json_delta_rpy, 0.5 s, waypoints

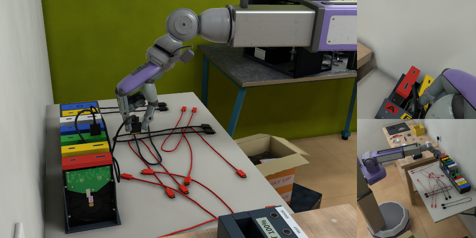R 729 -285 213, 5 17 -98, 95 -32 -1, 2, tips 14 33 122, 15 66 123, 7 33 70, -8 29 64, -17 31 57. Base. Camera 1109 410 604, -52 -74 -43, -82 57 2

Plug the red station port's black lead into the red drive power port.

{"arm": {"position": {"x": 85.5, "y": 3.2, "z": -5.2}, "rotation": {"roll": 11.3, "pitch": -4.8, "yaw": 0.1}, "grip": 0.00, "thumb": {"thumb_x": 2.2, "thumb_y": 18.1, "thumb_z": -6.5}, "index": {"index_x": 2.7, "index_y": -18.4, "index_z": -4.4}, "middle": {"middle_x": -0.1, "middle_y": 0.0, "middle_z": 0.3}, "ring": {"ring_x": -0.6, "ring_y": 0.0, "ring_z": -1.4}, "little": {"little_x": 1.0, "little_y": 0.2, "little_z": 1.2}}}
